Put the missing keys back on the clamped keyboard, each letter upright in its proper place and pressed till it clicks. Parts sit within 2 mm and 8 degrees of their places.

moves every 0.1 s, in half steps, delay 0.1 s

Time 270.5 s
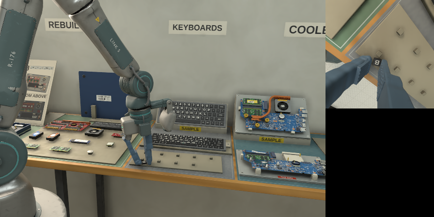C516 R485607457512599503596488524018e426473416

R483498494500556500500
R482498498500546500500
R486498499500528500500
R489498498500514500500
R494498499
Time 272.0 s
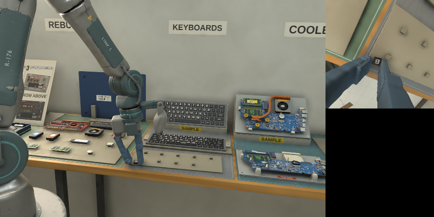C516 R478607457513599501599487509018e421472415

R490498501500466500500
R489498502500468500500
R489498501502472501500
R492498499502478501500
R494496500500484500500
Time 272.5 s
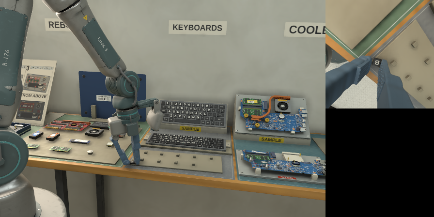C516 R475608458512599504593488535018e420471414

R496490500500486500500
R497484501501482498500
R496488500502456496500
R490494501503426495500
R486498502506414495500
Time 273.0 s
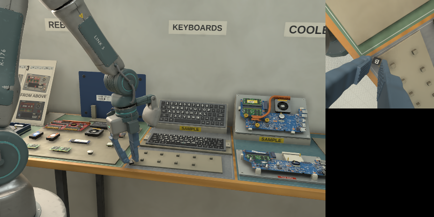C516 R474605458511599508582486556018e418471412

R484500502507412496500
R487500502506412495500
R486500503507414496500
R484498501508414499500
R482498501508410501500
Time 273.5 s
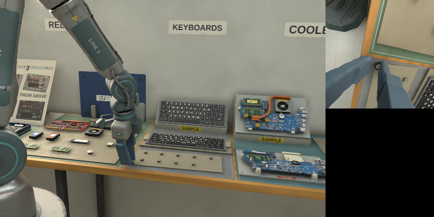C516 R470606459502598522508478597018e418470409

R486500500508420502500
R490500500506442501500
R492498499504466501500
R494498498502484501500
R498498499500496500500
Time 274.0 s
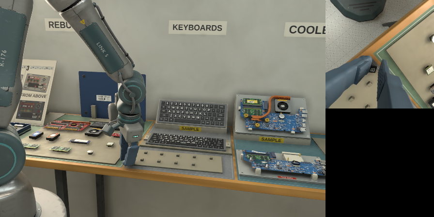C516 R468606459488596525458472586018e422471410

hold
R498498499
hold
R498502499500498500500
R498506499
R500510500
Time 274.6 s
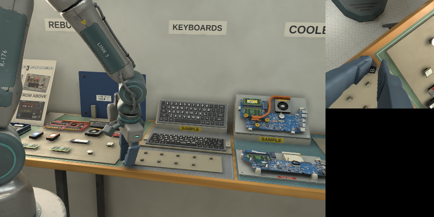C516 R468606459487596525456472585018e423472411

R498510499
R498508499
R498504499
hold
hold
